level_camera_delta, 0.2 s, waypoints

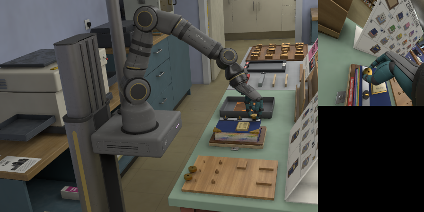R 277 516 1246, 0 100 2, 59 2 -81, 9, tips 13 25 104, 13 56 105, 6 38 53. Base. Camera 588, -3 34 94, 99 10 0

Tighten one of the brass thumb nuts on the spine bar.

R501499499498573501491t501511497i502487496m500500500 B500500500
